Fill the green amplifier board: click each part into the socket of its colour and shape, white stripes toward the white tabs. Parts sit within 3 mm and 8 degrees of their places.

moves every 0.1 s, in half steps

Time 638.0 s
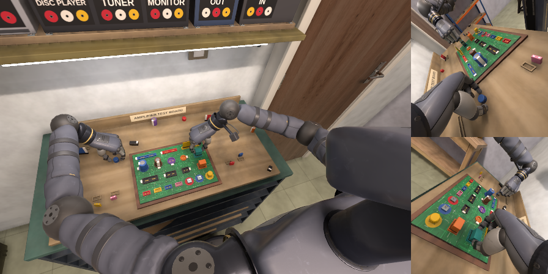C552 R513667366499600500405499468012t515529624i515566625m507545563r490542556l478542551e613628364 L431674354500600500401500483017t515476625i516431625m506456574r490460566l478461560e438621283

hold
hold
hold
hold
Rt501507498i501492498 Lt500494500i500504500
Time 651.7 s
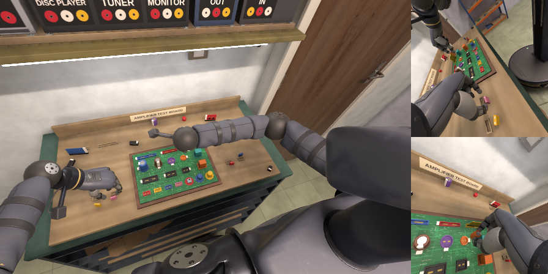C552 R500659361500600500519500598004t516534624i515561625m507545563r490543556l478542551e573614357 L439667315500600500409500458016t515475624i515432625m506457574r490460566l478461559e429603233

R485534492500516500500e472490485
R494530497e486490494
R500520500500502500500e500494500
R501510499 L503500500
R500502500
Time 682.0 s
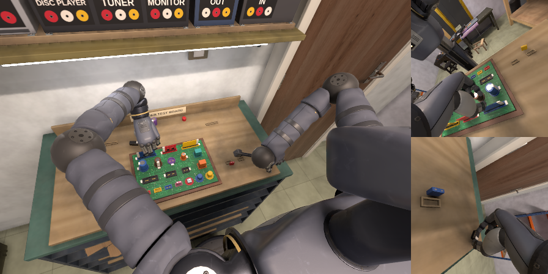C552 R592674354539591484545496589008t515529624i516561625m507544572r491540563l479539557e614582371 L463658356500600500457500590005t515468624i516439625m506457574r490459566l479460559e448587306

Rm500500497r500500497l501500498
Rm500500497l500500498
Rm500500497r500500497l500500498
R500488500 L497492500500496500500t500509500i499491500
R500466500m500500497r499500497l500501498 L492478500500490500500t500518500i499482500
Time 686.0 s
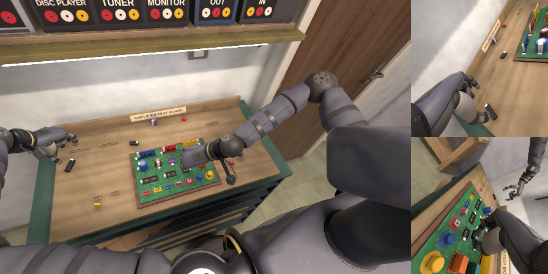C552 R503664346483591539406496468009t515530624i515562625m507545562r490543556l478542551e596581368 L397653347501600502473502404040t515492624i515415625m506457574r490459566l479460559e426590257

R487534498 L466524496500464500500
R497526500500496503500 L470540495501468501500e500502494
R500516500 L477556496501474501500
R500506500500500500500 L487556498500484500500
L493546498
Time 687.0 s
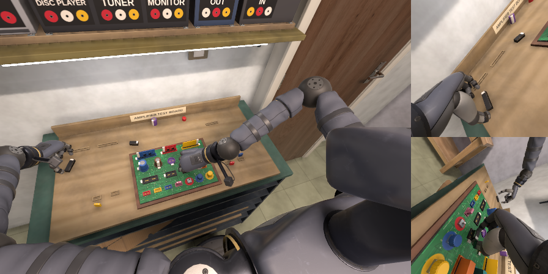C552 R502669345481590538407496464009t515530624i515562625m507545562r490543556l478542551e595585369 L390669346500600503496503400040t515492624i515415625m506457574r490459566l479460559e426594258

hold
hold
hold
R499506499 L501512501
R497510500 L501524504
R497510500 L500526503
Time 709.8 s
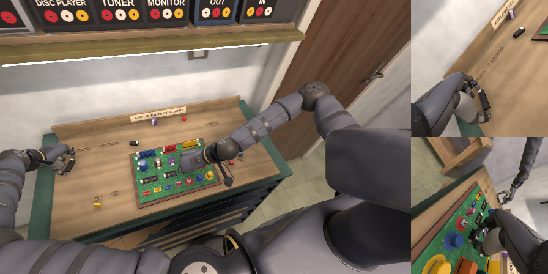C552 R502670345481591537407495464008t515530624i515561625m507545562r490543556l478542551e597590369 L390674346500600503496503400040t515492624i515415625m506457574r490459566l479460559e427597260

hold
hold
hold
hold
hold
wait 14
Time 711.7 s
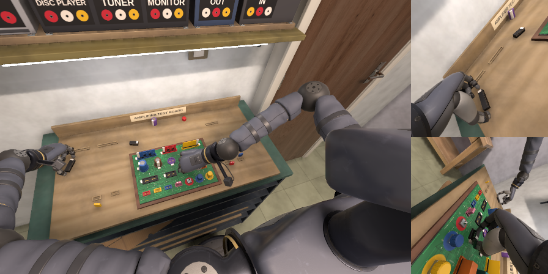C552 R502670345480591537407495464008t515530624i515562625m507545562r490543556l478542551e597590369 L390674346500600503496503400040t515492624i515415625m506457574r490459566l479460559e427597260

R500502500
R500498500
hold
hold
R501504499
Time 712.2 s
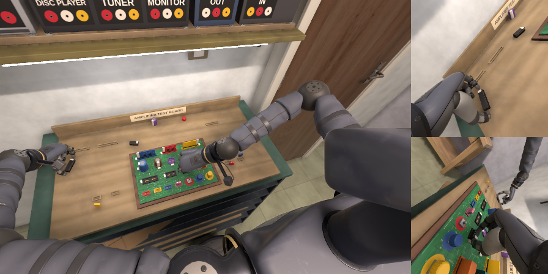C552 R502670346481591537407495464009t518530624i515561625m507545562r490543556l478542551e597590369 L390674346500600503496503400040t515492624i515415625m506457574r490459566l479460559e427597260

R500506500t501512497
R500508500
R501510501
hold
hold
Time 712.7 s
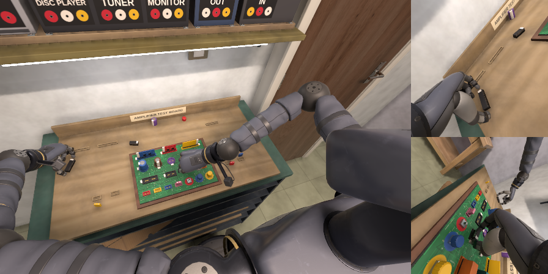C552 R502670345480591537407495464008t516530624i515562625m507545562r490543556l478542551e597590369 L390674346500600503496503400040t515492624i515415625m506457574r490459566l479460559e427597260

hold
hold
hold
hold
hold
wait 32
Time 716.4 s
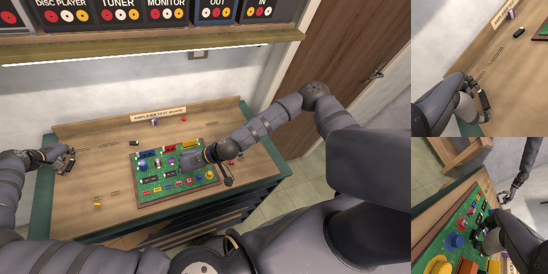C552 R502670345480591537407495464008t515530624i515562625m507545562r490543556l478542551e597590369 L390674346500600503496503400040t515492624i515415625m506457574r490459566l479460559e427597260

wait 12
R500502500
R500498500
R500496503
R498496504
hold
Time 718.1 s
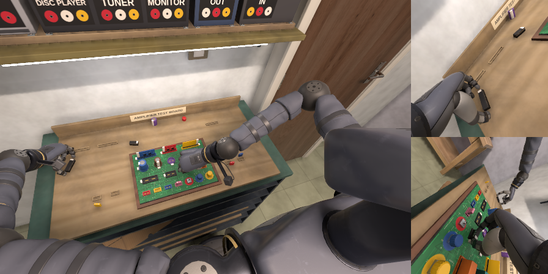C552 R502670346481591537407495464009t518530624i515561625m507545562r490543556l478542551e597589369 L390674346500600503496503400040t515492624i515415625m506457574r490459566l479460559e427597260

hold
Rt499513497
hold
hold
R499500501504492496500
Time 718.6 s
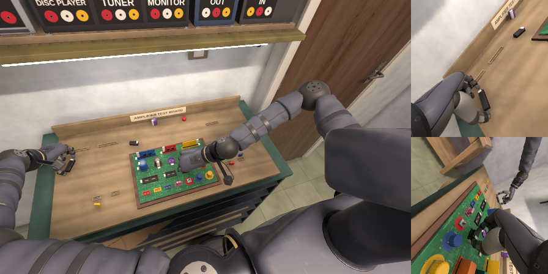C552 R501670346480591537407495464009t517530624i515561625m507545562r490543556l478542551e597589369 L390674346500600503496503400040t515492624i515415625m506457574r490459566l479460559e427597260

R497500500507486490500e480476494
R497500500506490492500
hold
hold
hold
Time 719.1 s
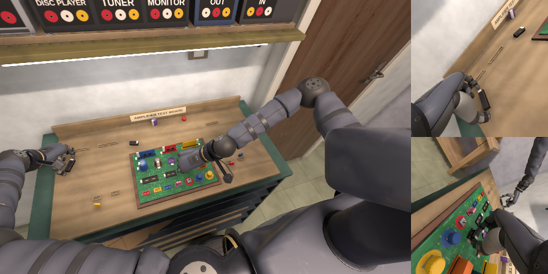C552 R501670346482590539410501457009t517530624i515561625m507545562r490543556l478542551e594586368 L390674346500600503496503400040t515492624i515415625m506457574r490459566l479460559e427597260

hold
R501502499
hold
hold
R503500500t499513496i502486495
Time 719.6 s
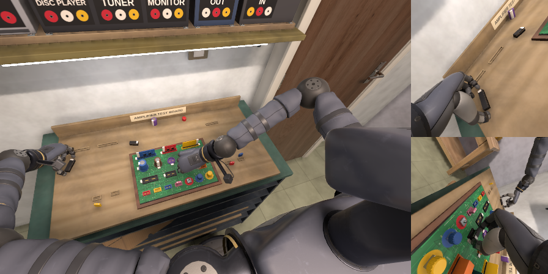C552 R501670346482590539410501457009t517530624i515561625m507545562r490543556l478542551e594586369 L390674346500600503496503400040t515492624i515415625m506457574r490459566l479460559e427597260

hold
hold
hold
R500502500
hold
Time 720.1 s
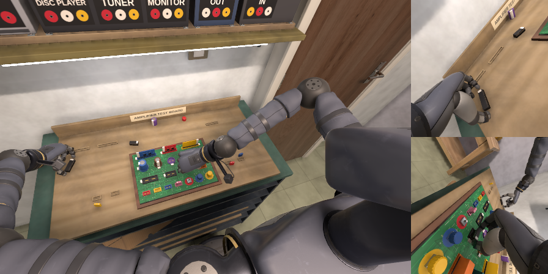C552 R501670346482590539410500457009t515529624i515561625m507545562r490543556l478542551e594586369 L390674346500600503496503400040t515492624i515415625m506457574r490459566l479460559e427597260

R500504500
R500504500
R500504500
R500506500
hold
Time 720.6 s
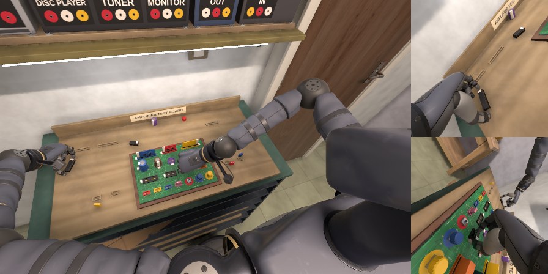C552 R501671346482590539410500457009t514529624i515561625m507545562r490543556l478542551e594587369 L390674346500600503496503400040t515492624i515415625m506457574r490459566l479460559e427597260

hold
hold
R500502500
R500500500
R499500499
Rt503513497i502487496
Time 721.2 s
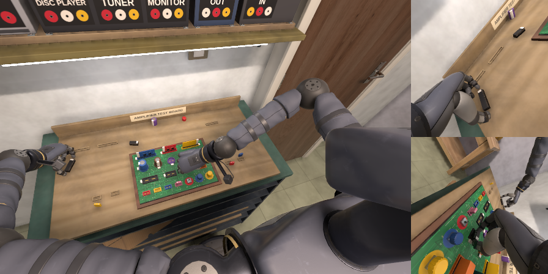C552 R501671346482590539409501457009t514529624i515561625m507545562r490543556l478542551e594587369 L390674346500600503496503400040t515492624i515415625m506457574r490459566l479460559e427597260

R499502499
R499504499
R500506500
R500506500
hold
R500506500
hold
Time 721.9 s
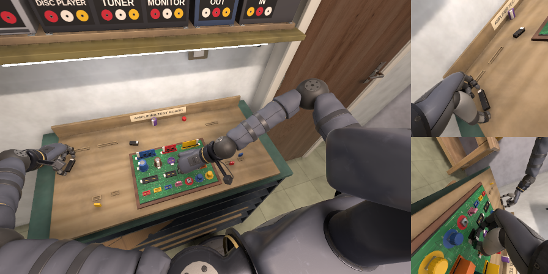C552 R501671346482590539410501457009t514529624i516561625m507545562r490543556l478542551e594587369 L390674346500600503496503400040t515492624i515415625m506457574r490459566l479460559e427597260

hold
R500502500500504500500
R500498500500506500500t504514496i502488496
R500498500499508501500
R500500497499510501500
hold
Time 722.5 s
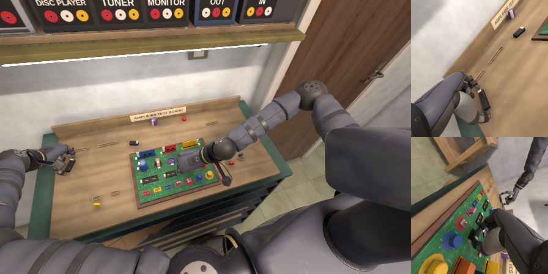C552 R501670346484590540407500463009t516529624i515561625m507545562r490543556l478542551e594589369 L390674346500600503496503400040t515492624i515415625m506457574r490459566l479460559e427597260

hold
R500502500
hold
hold
R501502501500502500500
